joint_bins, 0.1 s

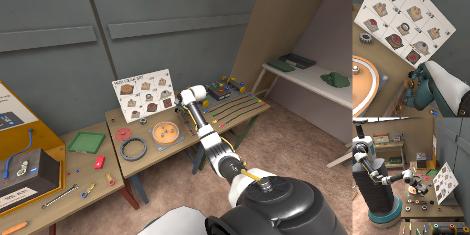R joints 33 26 80 27 -73 -4, 594 -416 87, 0 0 -100, 100 -2 0, 15, tips 17 25 107, 17 66 109, 6 45 63, -11 43 56, -22 42 51. Torso joints 305. Base. Camera 95 -49 662, 58 -39 -72, -53 -85 3

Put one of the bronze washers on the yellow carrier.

125 128 136 135 123 118 0 128 128 128 128 128 128 128 128 128 128 128 128 128 128 128 128 128 128 128
